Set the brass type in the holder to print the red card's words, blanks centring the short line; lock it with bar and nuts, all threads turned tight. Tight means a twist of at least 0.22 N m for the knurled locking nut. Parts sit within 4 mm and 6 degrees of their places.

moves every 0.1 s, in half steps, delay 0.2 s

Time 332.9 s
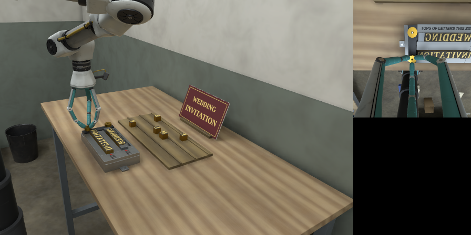C524 R423616492501600500505500400015t500486699i512507699m488507699e474505426

R497512499500648500500
R498510501500654500500i499502501
R497510499500654500500m499498501
R497510499502654499500m499497501
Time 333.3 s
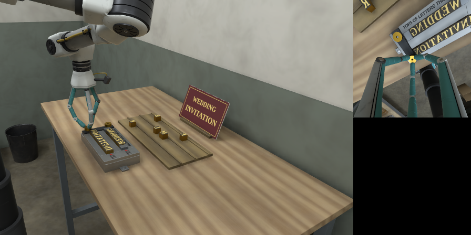C524 R423616491500600500443500418015t500486699i513505699m489509699e473512423

R497510499502654499500i498503502m498497502e485560465
R497510499502654499500
R500512500500656500500i497504502
R500512500500656500500i497505501
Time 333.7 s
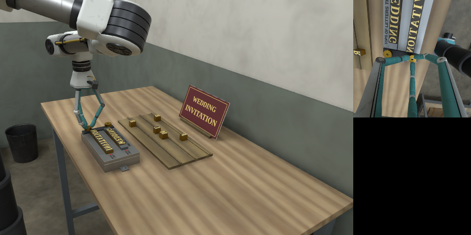C524 R423616491501600500401501486015t500486700i513505699m489508699e471521418

R500512500500656500500m497498501
R500512500500654500500i497506501
R500512500500654500500e473560472
R500512500499654498500i497507501e472558475
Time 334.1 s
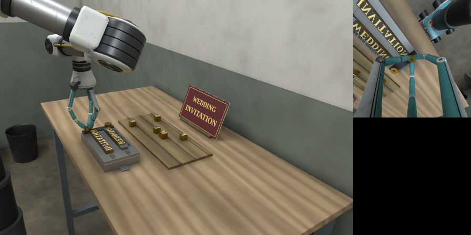C524 R423616492500600500423500564014t500486700i513505699m489506699e468530414

R500512500499656498500m497500502e469558474
R500512500499656498500e467560474
R499512498500656500500i498506502e464560473
R498512497500654500500i500503501m496501502
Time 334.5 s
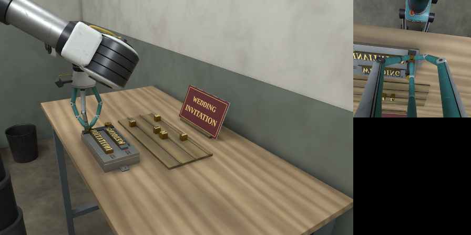C524 R423616492500600500495500600014t500485700i511508699m488505699e464539411

R496512498500654500500t500502500i501499500
R496512498500654500500i502496499m496502502
R496512498500656500500i502495499
R496512498502656499500i501496499m496502502e447562477
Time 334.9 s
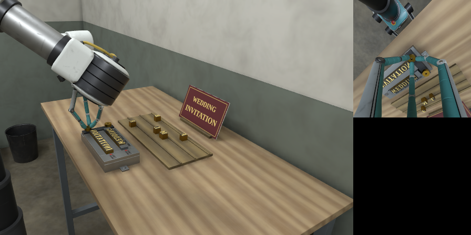C524 R424616492501600500570500571016t500485699i510512701m489505699e459548408

R497512499502656499500t500501500e444560479
R497512499502654499500m496502502e440560481
R497512499500654500500e434564485
R497512499500652500500e430564487
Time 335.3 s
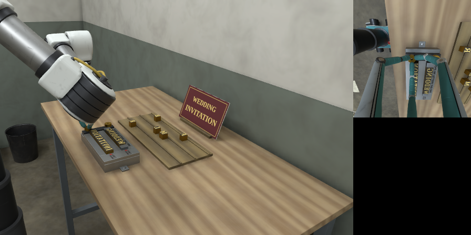C524 R424616492501600500600499496014t500487699i512507700m488507699e451557406

R496512498500618500500t500499501
R496512498500574500500m497500502
Rt500497501
Rm496498502
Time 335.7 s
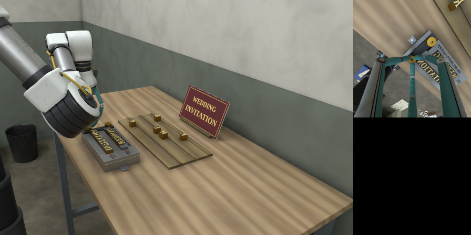C524 R423616492500600500571500430014t500488699i512507699m488509699e441567406

hold
Rt500496501m496497502
R497508499
R497502499m496497502
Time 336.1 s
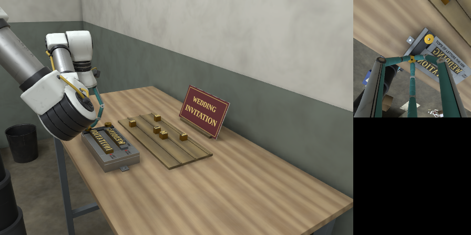C524 R424616492500600500565500424014t500488699i512507699m488509699e439568406

R497496499500484500500t500496501m496497502
R496494500500442500500m496497502
R494494499500398500500t500499500e552452493
R497494499500368500500t500502500e583420497
R499496498500356500500m502501499e588408501
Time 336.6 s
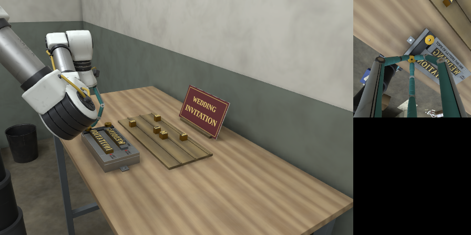C524 R424616492500600500571500430017t500484700i512507699m486506701e441567406

R499498498498352501500m504501498
R498498497498350501500m503501498
R496498498498350501500
R497498499498350501500m500501500e545438507
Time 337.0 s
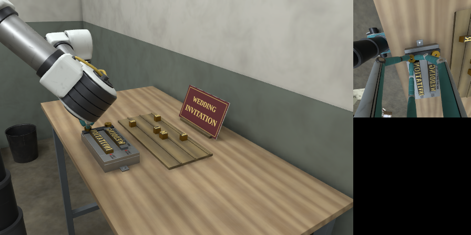C524 R424615492501600500600499497016t500486700i512507699m486506700e453555407

R498498501498350501500
R498498501498350501500
R498498501498350501500
R497498499498348501500
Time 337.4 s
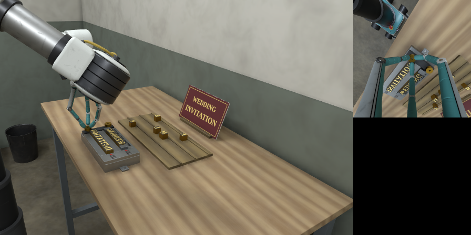C524 R423615491501600500570500571015t500486700i512507699m488507699e460546409

R497498499500348500500
R497498499500348500500
R497498499498350501500
R498498501498350501500
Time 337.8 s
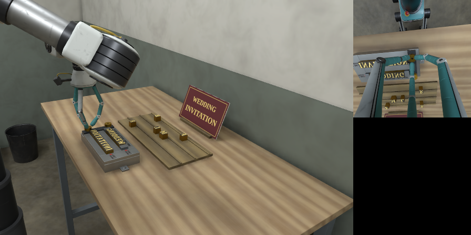C524 R423615491501600500494500600015t500486700i512507699m488507699e465538411

R497498502498350501500
R497498502498350501500
R496498500500348500500
R497498499500348500500
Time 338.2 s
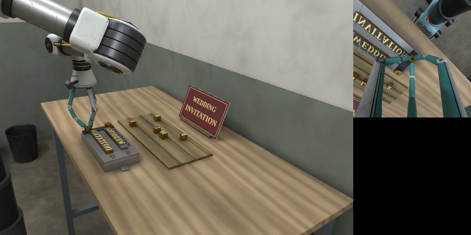C524 R424615491500600500423500564015t500486700i512507699m488507699e469530414

R496498500500348500500
R498498501499350498500e517440523
R498498501499350498500
R498498501497350499500
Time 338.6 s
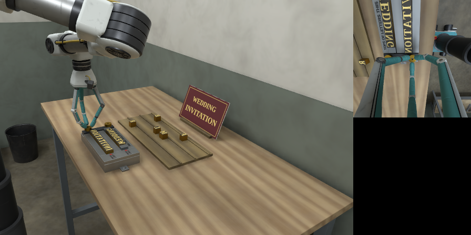C524 R423615491500600500401500486015t500486700i512507699m488507699e471522417

R497498499498348501500
R497500499498348501500
R497504499498348501500
R498506501500384500500
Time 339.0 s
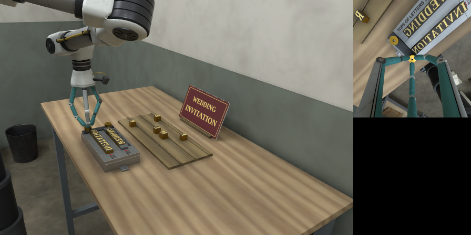C524 R423615491501600500443500418015t500486700i512507699m488507699e473513422

R498512501500468500500
R498514501500556500500
R497512499500616500500
R497512499500642500500
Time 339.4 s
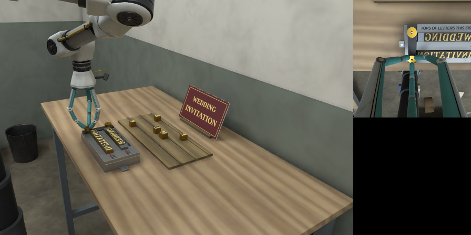C524 R423616491501600500505500400015t500486700i512507699m487507699e474506426

R497512499502652499500m499498501
R497512499502654499500t500500499e487562465
R499510498500656500500i498502501
R500510500500654500500m498497502
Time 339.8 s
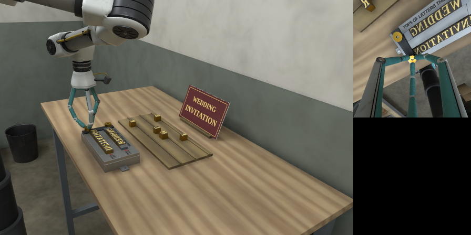C524 R423616492500600500443500418015t500486700i514506699m489509699e473514422

R498510501500654500500t500502500i496501500m500497501
R498512501500654500500t500507498i491497497m507494497
R499512498500656500500t500512496i484493494m513491494
R499512498499656498500t500510497i485494495m512492495
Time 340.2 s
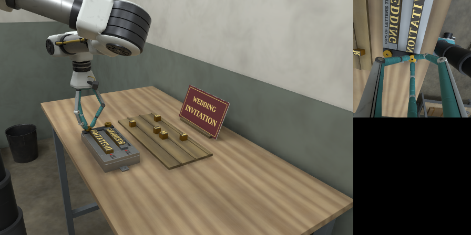C524 R423616492500600500401500486015t500486699i514505699m489507699e471523417

R499510498499656498500t500511497i484494495m513491495e476560470
R497510499500654500500t500511496i483493494m514491494e474558474
R497510499500654500500e473556472
R497510499502654499500m513491494e475548476
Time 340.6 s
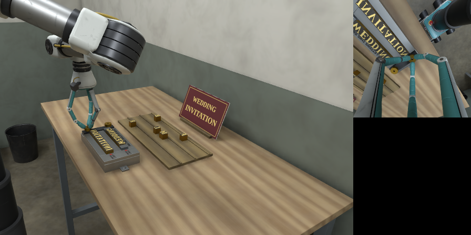C524 R423616492500600500423500564014t500488699i514505698m490507698e467532413

R497510499500656500500t500513496i481493494m516490494e473548477
R497510499500656500500t500516495i478491492m519489492e472548478
R497510499500656500500t500517494m520488491e465556475
R497510499500654500500t500516494m520489491e461558475
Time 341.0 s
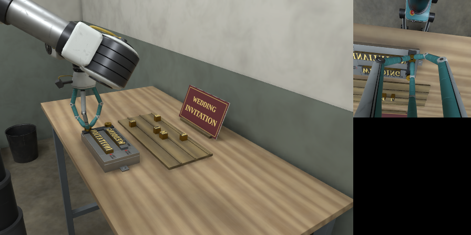C524 R423617492501600500495500600014t500487698i514504698m490507698e464540411

R497510499502654499500m519489492e458562475
R497510499502654499500e454562477
R496510500502654499500e451562479
R498510501500654500500t500517494i478490491m521488491e448562481
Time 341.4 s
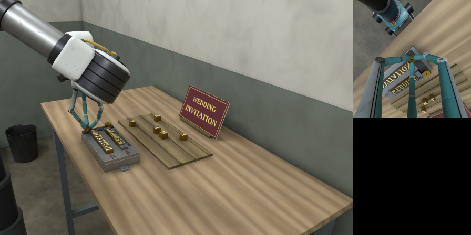C524 R424617491500600500570500571013t500487698i513505698m489506698e459548408

R498510501500656500500e443562482
R498510501500656500500e439564482
R498510501502656499500e433564484
R498510501502638499500e437558486
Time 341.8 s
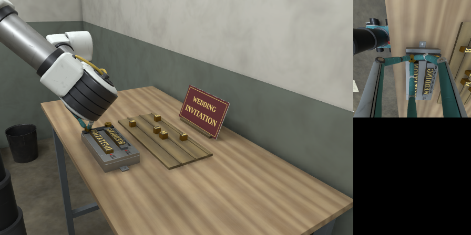C524 R423617491501600500599499486013t500488698i512506698m488506698e449560406

R498510501500596500500
R498510501500552500500
hold
hold
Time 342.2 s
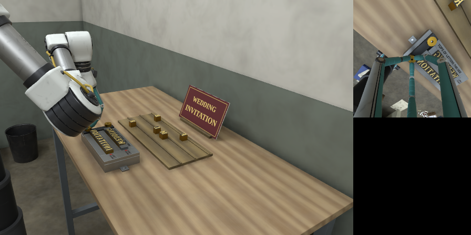C524 R423617491501600500571499430013t500488698i511507698m488506698e442566406

hold
R498504501500506500500t500515495i480488492m521488492
R498498501500502500500t500511496i484491494m517491494
R498494501500460500500t500502499i494497498m507497498
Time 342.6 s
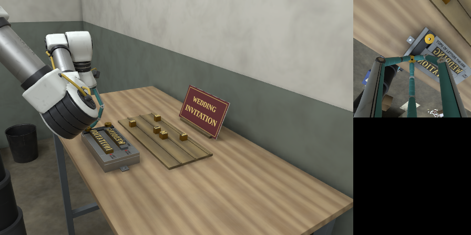C524 R423617491501600500565499424013t500488698i511507698m488506698e441567406

R498490501500410500500t500495501i503502501m498502501
R497490499500370500500t500493502i505502501m497503501e562440494
R499492498500350500500t500495502i503500501m499502501e569432497
R498498497500344500500t500505499i493496498m507496498e567428498
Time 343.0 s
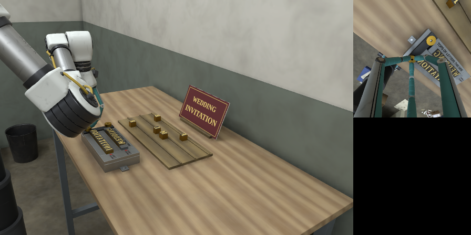C524 R423616492500600499577499436013t500489698i510507698m487506699e443565406

R499498498498340501500t500502500i499499500m502499500
R497498499498340501500t500507498i493496497m508496497
R497498499498340501500t500499501i502501501m498501501
R497498499498340501500m498501501
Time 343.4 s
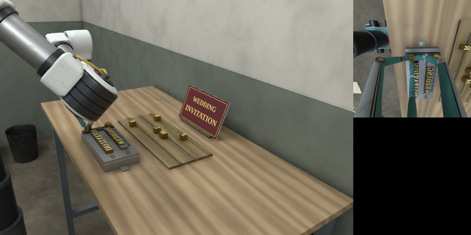C524 R423616492501600500599499514011t500487699i510506698m490506698e453555407

R497498499498340501500e541436509
R498498501498340501500
R498498501498340501500
R498498501498340501500
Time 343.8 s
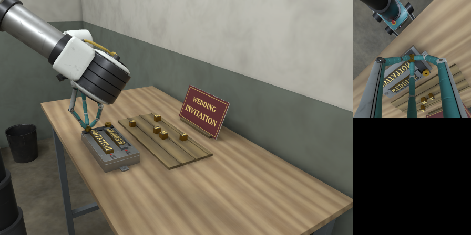C524 R423616491501600500552500585014t500486700i511506699m489507699e460546409

R497498499498340501500e533438515
R497498499498340501500
R496498500498340501500
R497498502500340500500
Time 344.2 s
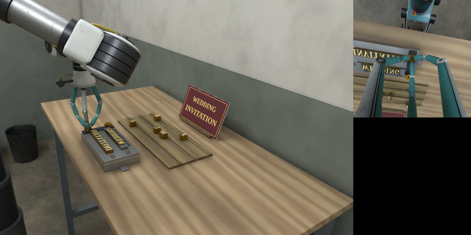C524 R424616491501600500468500595014t500486700i511506699m488507699e466536411

R496498500500340500500
R498498501500340500500e520438520
R497498499498340501500
R498498501497340499500
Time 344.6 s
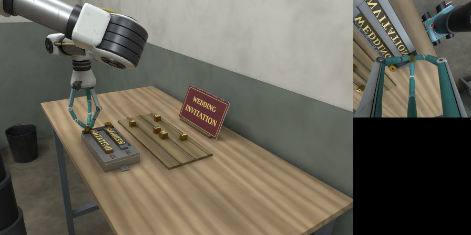C524 R423616491501600500407500536014t500486700i511506699m488507699e470527415

R497498499497340499500
R498498501500340500500
R497498499500340500500
R496498500500340500500e510436527
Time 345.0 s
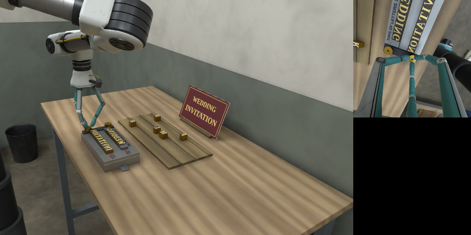C524 R423616491501600500413500451014t500486700i511506699m488507699e472518420

R497498499498340501500
R498502501498340501500
R498506501498356501500
R498510501500436500500
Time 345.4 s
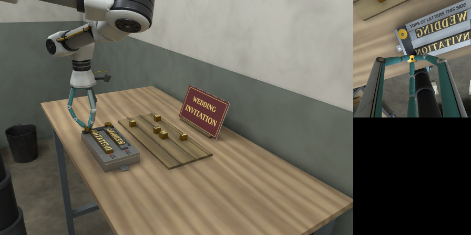C524 R423616491501600500482500402014t500486700i511506699m488507699e474508424

R497514499500530500500
R497514499500606500500
R499512498502642499500m499501502
R500512500502654499500i500501501m498501502
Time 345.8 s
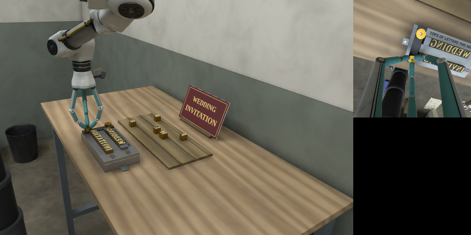C524 R423616492500600500530500405014t500486700i512507699m489507698e474503428

R500512500502658499500m498501503
R499512498500660500500m497501503
R499512498500660500500
R499512498500660500500
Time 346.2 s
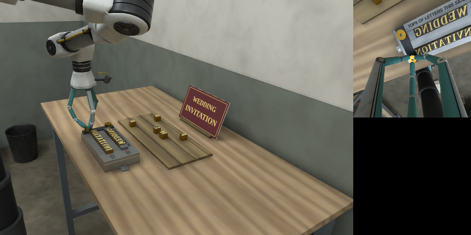C524 R423616492500600500455501411014t500486700i513507699m490507698e473512422

R499512498499658498500i499501501m495502504e482562469
R499512498499660498500i498501501e481562470
R499512498499660498500m494503504e479560471
R499514498500660500500
